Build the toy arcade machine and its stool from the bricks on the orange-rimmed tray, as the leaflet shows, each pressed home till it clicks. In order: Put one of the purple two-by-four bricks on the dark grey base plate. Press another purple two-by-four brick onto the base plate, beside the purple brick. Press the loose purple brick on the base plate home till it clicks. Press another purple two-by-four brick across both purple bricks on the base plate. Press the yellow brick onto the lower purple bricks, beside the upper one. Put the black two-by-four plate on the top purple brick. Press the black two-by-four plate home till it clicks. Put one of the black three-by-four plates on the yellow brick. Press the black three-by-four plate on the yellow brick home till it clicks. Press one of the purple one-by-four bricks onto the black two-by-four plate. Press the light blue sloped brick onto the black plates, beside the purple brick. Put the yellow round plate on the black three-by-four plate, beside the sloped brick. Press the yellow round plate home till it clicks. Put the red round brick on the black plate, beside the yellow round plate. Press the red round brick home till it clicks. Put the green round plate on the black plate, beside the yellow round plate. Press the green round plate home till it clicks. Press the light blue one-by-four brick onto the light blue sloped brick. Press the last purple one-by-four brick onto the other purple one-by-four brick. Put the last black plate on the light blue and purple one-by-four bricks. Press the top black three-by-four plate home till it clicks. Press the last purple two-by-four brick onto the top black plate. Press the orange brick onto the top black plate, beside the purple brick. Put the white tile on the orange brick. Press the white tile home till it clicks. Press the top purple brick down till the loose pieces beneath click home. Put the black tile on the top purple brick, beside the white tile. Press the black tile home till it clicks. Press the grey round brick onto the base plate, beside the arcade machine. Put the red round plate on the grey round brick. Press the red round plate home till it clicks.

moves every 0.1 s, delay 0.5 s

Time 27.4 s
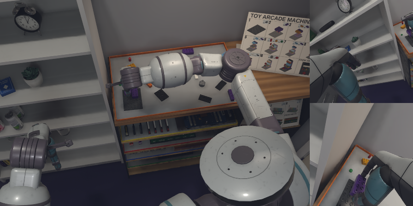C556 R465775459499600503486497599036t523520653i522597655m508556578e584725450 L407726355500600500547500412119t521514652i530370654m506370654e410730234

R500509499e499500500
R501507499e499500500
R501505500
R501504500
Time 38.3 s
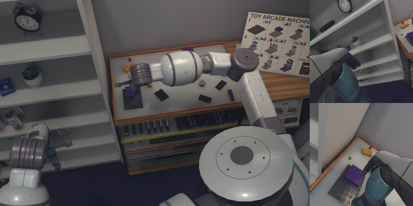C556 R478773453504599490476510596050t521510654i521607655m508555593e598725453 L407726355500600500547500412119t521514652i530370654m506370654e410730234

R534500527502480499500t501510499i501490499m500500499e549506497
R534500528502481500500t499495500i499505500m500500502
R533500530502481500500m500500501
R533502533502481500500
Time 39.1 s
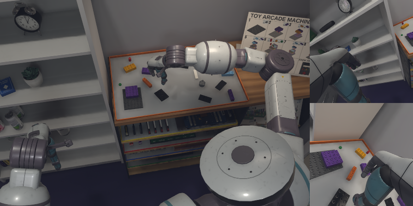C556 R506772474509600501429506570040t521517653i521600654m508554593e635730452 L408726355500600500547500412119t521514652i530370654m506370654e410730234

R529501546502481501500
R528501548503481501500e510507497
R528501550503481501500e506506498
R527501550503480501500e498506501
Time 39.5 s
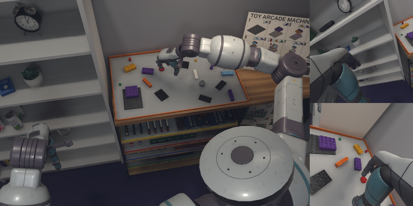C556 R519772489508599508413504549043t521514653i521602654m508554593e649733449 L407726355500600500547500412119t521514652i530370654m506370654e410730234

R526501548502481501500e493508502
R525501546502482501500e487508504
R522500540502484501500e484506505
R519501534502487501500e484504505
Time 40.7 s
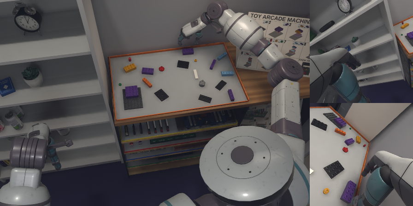C556 R545772535495598517401497487043t521514653i521602654m508554593e644740450 L407726355500600500547500412119t521514652i530370654m506370654e410730234

R501508498
R502517497
R503524497501500501500
R502523499
R501521499
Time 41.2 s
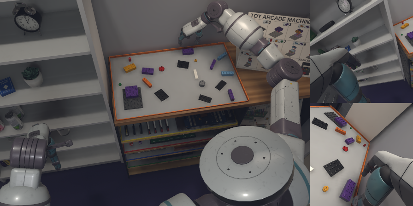C556 R545772535496598517401498487043t521514653i521602654m508554593e644740450 L407726355500600500547500412119t521514652i530370654m506370654e410730234

R500517500
R500513500e502502499
R500509500
hold
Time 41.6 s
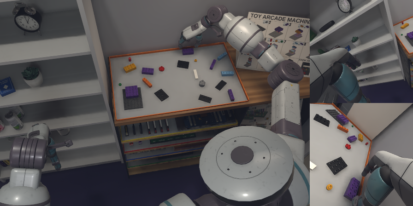C556 R546780534495598518401497487043t521514653i521602654m508554593e647744449 L408726355500600500547500412119t521514652i530370654m506370654e410730234

hold
hold
Rt500504500i500496500
Rt500508500i500493500
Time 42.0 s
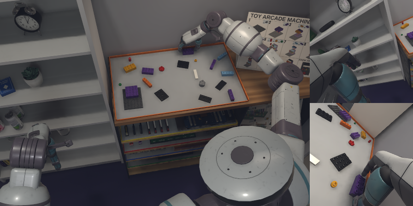C556 R546785534495598518401497487043t521514653i521602654m508554593e648745449 L407726355500600500547500412119t521514652i530370654m506370654e410730234

Rt500511500i500490500
Rt501504500i501495500
Rt501516498i502483498m500500497
Rt502528495i504471495m500499496
Rt502532493i504468493
Rt503534492i505466492m500500496
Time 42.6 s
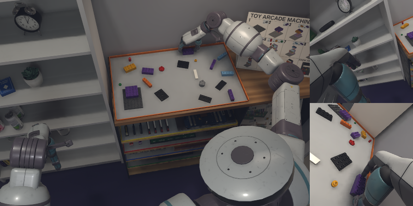C556 R546786534495598518401497487038t521518653i521598655m508554593e648746449 L407726355500600500547500412119t521514652i530370654m506370654e410730234

Rt503534492m500500496
Rm500500496
Ri505466492m500500496
R500499500
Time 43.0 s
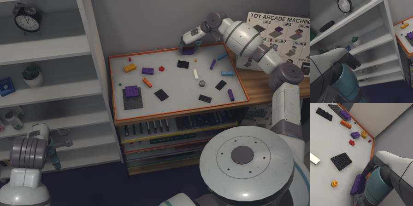C556 R546786534495598518401497487035t521519653i521597655m508553590e648746449 L407726355500600500547500412119t521514652i530370654m506370654e410730234

R500491500m500500496
R497482498
R486480487t502534492m500501497
R472485474
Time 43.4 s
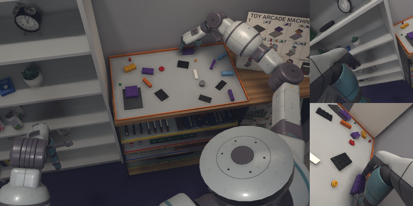C556 R546786534495598518401497487035t522520653i521597655m509554585e648746449 L407726355500600500547500412119t521514652i530370654m506370654e410730234

R461491464e497495501
R457493461m500501498e494494502
R456496459e491495503
R456497459e488499503
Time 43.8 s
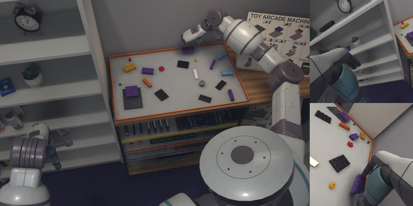C556 R544780533495598518401497487035t522520653i521597655m509554581e647744449 L408726355500600500547500412119t521514652i530370654m506370654e410730234

R456499459e485499504
R456498459499499501500e483497504
R456498458e481498504
R456497458e479496504
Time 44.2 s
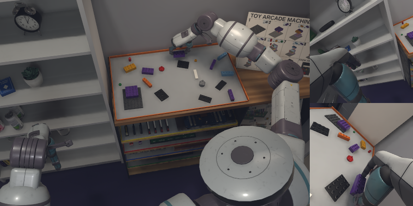C556 R528777518495598518401498487036t521520653i521597655m509555579e645742450 L407726355500600500547500412119t521514652i530370654m506370654e410730234

R456498458500499500500e476496504
R456498459e473495504
R455498459e470495504
R456498459e470496503
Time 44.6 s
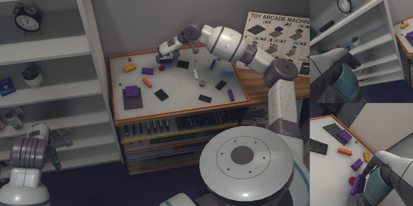C556 R510777502495598518401497487036t521520653i521597655m509556578e638741451 L407726355500600500547500412119t521514652i530370654m506370654e410730234

R458498461e470496502
R461498463500499501500e471495501
R466499468
R472499474
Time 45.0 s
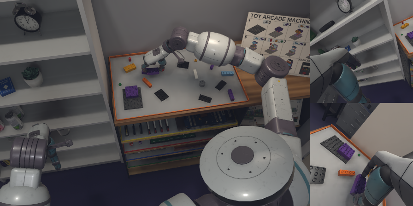C556 R492776485495598518401498486036t521520653i521597655m509556578e627739453 L407726355500600500547500412119t521514652i530370654m506370654e410730234

R480499481
R487499488
R494499494
R498499498
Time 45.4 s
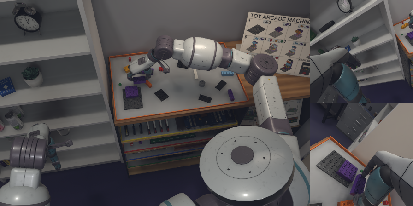C556 R475775471495598518401497485036t521520653i521597655m509556578e615737454 L407726355500600500547500412119t521514652i530370654m506370654e410730234

hold
hold
R500504500
R500507500500499500500
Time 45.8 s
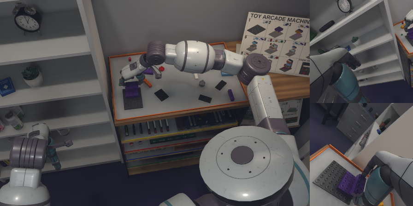C556 R469775465495598518401497485036t521520653i521597655m509556578e610737454 L407726355500600500547500412119t521514652i530370654m506370654e410730234

R500508500
R500505501
R500504501
R499503501
R499503500
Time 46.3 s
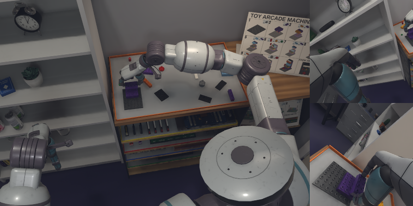C556 R469776465494598518401497485036t521520653i521597655m509556578e610738454 L407726355500600500547500412119t521514652i530370654m506370654e410730234

R498503501
R499506501
R499508500e500500500
R500511500
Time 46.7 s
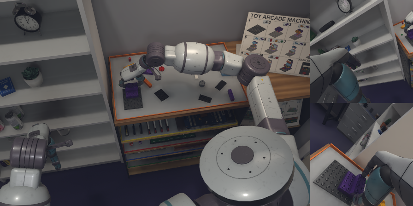C556 R469778465494598518401497484036t521520653i521597655m509556578e610739454 L407726355500600500547500412119t521514652i530370654m506370654e410730234

R500514500
R500517500
R500519500
R500517501
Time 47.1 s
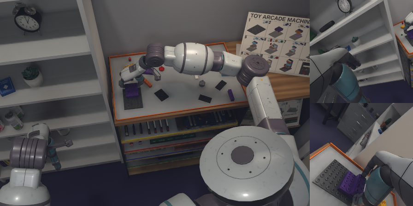C556 R469779465494598518401497484036t521520653i521597655m509556578e609739454 L408726355500600500547500412119t521514652i530370654m506370654e410730234

R500516501
R500508501
R499501501
R499500500
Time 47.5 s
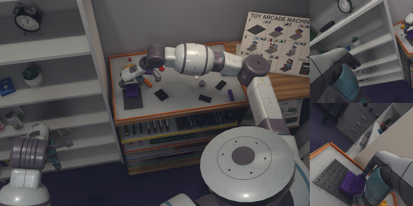C556 R469780465494598518401496485036t520520653i521597654m509556578e610739454 L408725355500600500547500412119t521514652i530370654m506370654e410730234

R500500500
hold
hold
hold
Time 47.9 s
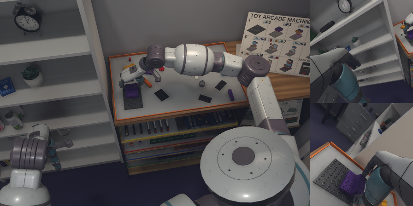C556 R469780465494598518401497485036t520520653i521597654m509556578e609739454 L408726355500600500547500412119t521514652i530370654m506370654e410730234

Rt501518498i502483498
Rt500501500i500499500
Rt500499500i500501500
hold
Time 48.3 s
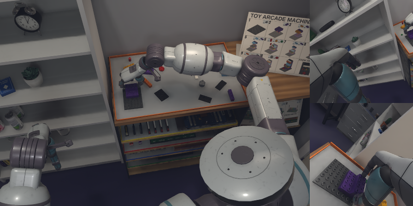C556 R469779465494598518401497485036t521520653i521597654m509556578e609739454 L407726355500600500547500412119t521514652i530370654m506370654e410730234

Rt500499500i501500500
Ri500501500
Rt500495500i500504500m500500501
Rt500493500i500506500m500499507
Rt500495500m500498509
Rt500499500i500501500m500499510
R500495500m500500507
R500487500i500498500m500501505
R498481508500498500500
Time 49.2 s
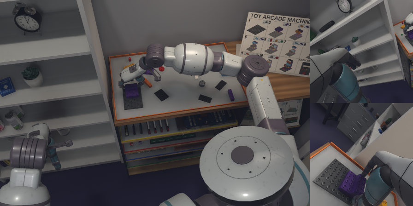C556 R469780465494598518401497484045t521514653i521603655m509555580e609739454 L407726355500600500547500412119t521514652i530370654m506370654e410730234

R497482523500494500500m500500502e489493500
R495488539500489500500t500501500i500499500e484498499
R493493550500486500500t501506500i501494500m500500499
R492496554500485500500t500502500i500498500m500500501
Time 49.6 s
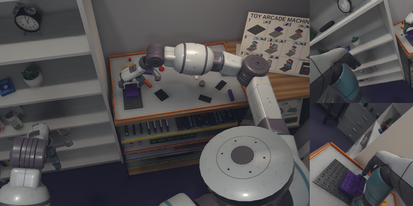C556 R469777465494598518401497484046t521512653i521604655m509554591e609738454 L407726355500600500547500412119t521514652i530370654m506370654e410730234

R492499552500486499500t501500500i500501500
R493499546500488499500t500498500i500503500m500500501
R494499538501490500500e464495493
R496500529501492500500
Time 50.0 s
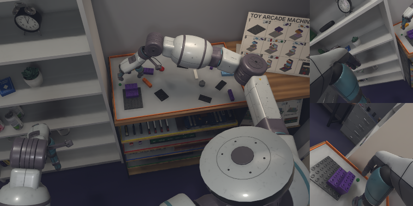C556 R467771479492598517404497472044t521514653i521602655m509554592e603738454 L408725355500600500547500412119t521514652i530370654m506370654e410730234

R498499520501495499500
R498499511501497499500
R499500505
R500501501501500500500
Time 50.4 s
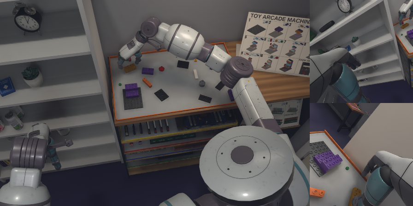C556 R464771497489598514411496455044t521514653i522602655m509554593e588739452 L407726355500600500547500412119t521514652i530370654m506370654e410730234

hold
hold
R501509500
R501518499
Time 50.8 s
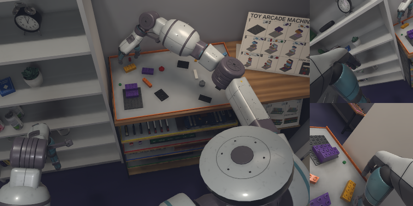C556 R464771503489598514414497450044t521514653i522602655m509554593e580737450 L407726355500600500547500412119t521514652i530370654m506370654e410730234

R501526499
R500524500
R501522500
R500518500e503507500
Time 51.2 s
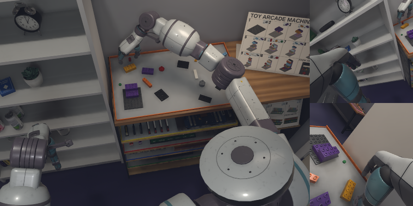C556 R464772503489598515413497450044t521514653i522602655m509554593e581738450 L408726355500600500547500412119t521514652i530370654m506370654e410730234

R500513500
R500509500
hold
hold
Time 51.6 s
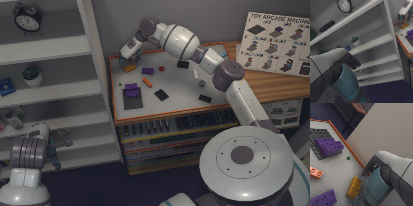C556 R464782503489598514413497450044t521514653i522602655m509554593e583744451 L407726355500600500547500412119t521514652i530370654m506370654e410730234

hold
Rt500504500i500497500
Rt500507500i500493500
Rt500510500i500490500
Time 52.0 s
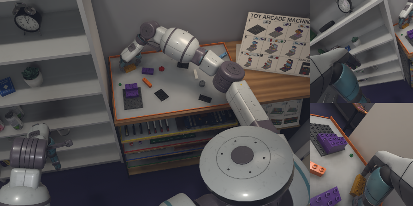C556 R464786503489598514413497450044t521514653i522602655m509554593e583745451 L407726355500600500547500412119t521514652i530370654m506370654e410730234

Rt500501500i500499500
Rt500511499i501489499m500500498
Rt501524496i503477496m500499496
Rt503533493i505468493
Ri504469493m500500496
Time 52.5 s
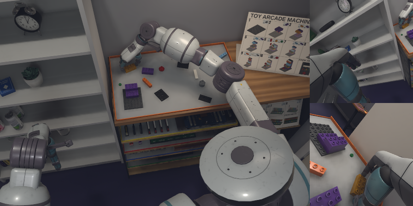C556 R464786503489598514413497450038t521518653i521598655m509554593e583745451 L407726355500600500547500412119t521514652i530370654m506370654e410730234

Rt503534492i504466492m500500496
Rm500500496
Rm500500496
hold
Rm500500496
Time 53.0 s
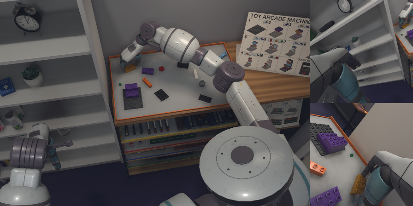C556 R464786503489598514413497450035t521520653i522597654m509553589e583745451 L407726355500600500547500412119t521514652i530370654m506370654e410730234

R500499500
R500492500m500500497
R500484497500501500500m500501498
R501478486500503500500
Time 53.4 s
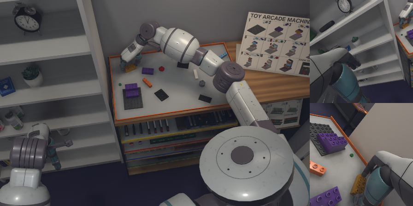C556 R464786503489598514413497450035t521520653i521597654m509554584e583745451 L407726355500600500547500412119t521514652i530370654m506370654e410730234

R504478471500507500500m500502498
R507479458500510500500e540490509
R508481451500511501500e542488508
R507483447500512501500e537487506
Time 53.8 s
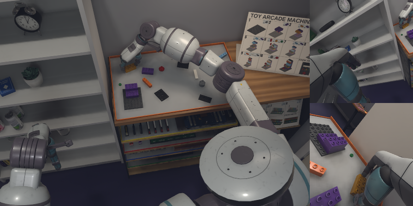C556 R464784503489598514413497450035t521520653i521597654m509554581e583744451 L407726355500600500547500412119t521514652i530370654m506370654e410730234

R507486446499512500500e530488504
R506488449499511500500e525487502
R506490454499510501500e520487501
R506494460499509501500e516489500
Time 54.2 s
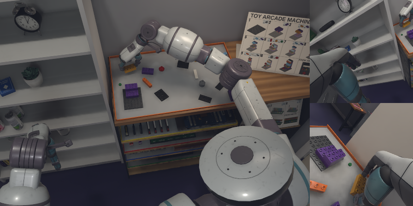C556 R466775491491598516409498460036t521520653i521597654m509556578e597740453 L407726355500600500547500412119t521514652i530370654m506370654e410730234

R505497467499508500500
R503502478499505500500
R501505487499503500500
R501504495
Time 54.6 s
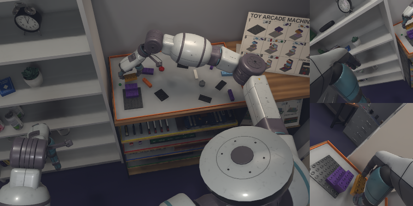C556 R468770470493598518403498475036t521520653i521597654m509556578e608734454 L407726355500600500547500412119t521514652i530370654m506370654e410730234

R500501498
hold
hold
R500500500
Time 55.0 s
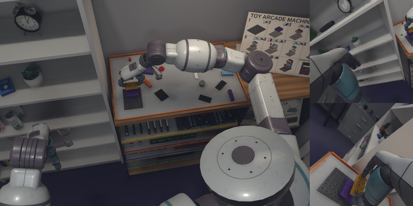C556 R470769458494598518401497485036t521520653i521597654m509556578e611733454 L407726355500600500547500412119t521514652i530370654m506370654e410730234

R500503500
R500509500
R500513500
R500514500500499500500
R500512500
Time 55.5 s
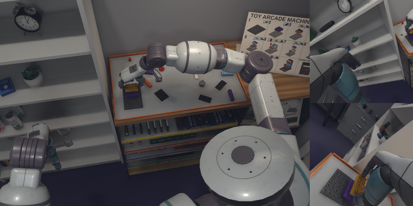C556 R470770457494598517401497485036t521520653i521597654m509556578e611733454 L407726355500600500547500412119t521514652i530370654m506370654e410730234

R500511500
R500508500e501500500
R501506500e501499500
R500504501
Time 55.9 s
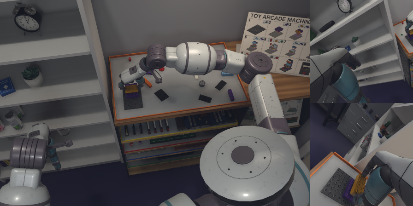C556 R470773457494598517401497485036t521520653i521597654m509556578e611735454 L407726355500600500547500412119t521514652i530370654m506370654e410730234

hold
R499503501
R498503501
R498505501
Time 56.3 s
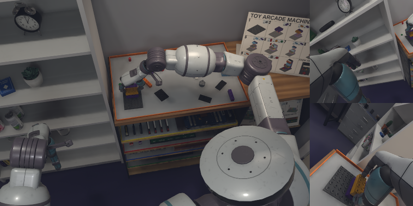C556 R470777457494598517401497484036t521520653i521597654m509556578e611736454 L407726355500600500547500412119t521514652i530370654m506370654e410730234

R499508500
R499511500
R499514501
R499517501
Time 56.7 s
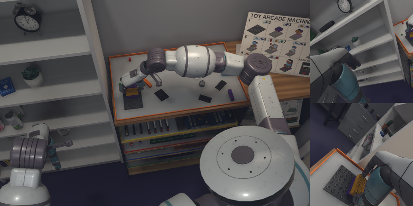C556 R470779457494598517401497485036t521520653i521597654m509556578e611737454 L407726355500600500547500412119t521514652i530370654m506370654e410730234

R499520501
R499520501
hold
R499514501
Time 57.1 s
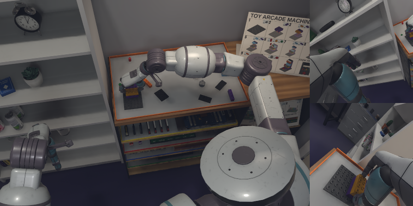C556 R470779457494598518401497485036t521520653i521597654m509556578e611737454 L408725355500600500547500412119t521514652i530370654m506370654e410730234

R499505501
R499501501
hold
hold
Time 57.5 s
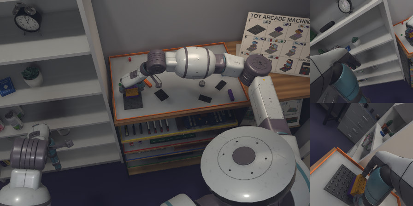C556 R470780457494598518401496485036t521519653i521596654m509556578e611738454 L408725354500600500547500412119t521514652i530370654m506370654e410730234

hold
hold
Rt501529495i504472495
Rt501525497i503478498m500500501
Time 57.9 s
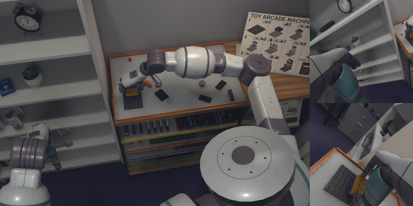C556 R469780457494598518401497485036t521519653i521596654m509556578e611738454 L407726355500600500547500412119t521514652i530370654m506370654e410730234

Rt500506502i502494502m500499504
Rt500486502i500520501m500500507
Rt500474499i500530498m500497510
Rt500475498m500499510
Rt501483498m500500507
Rt500489498i500506499m500501504
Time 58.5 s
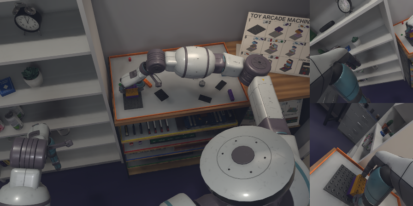C556 R469779457494598518401497485037t521519653i521596655m509556579e611738454 L408725355500600500547500412119t521514652i530370654m506370654e410730234

hold
hold
hold
R500491500t500502501i500494502e500492500
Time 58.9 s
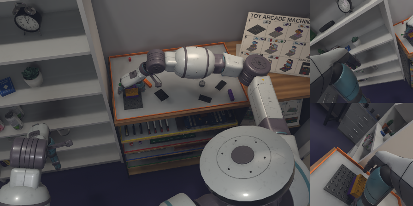C556 R469780458494598517401497485074t521495654i521625654m509554590e611738454 L407726355500600500547500412119t521514652i530370654m506370654e410730234

R503483500t500504501e501488500
R515479501498496500500t500504501
R529485501495490499500t500504501i500495501
R543490503493486498500t500513503i500486503m500500497
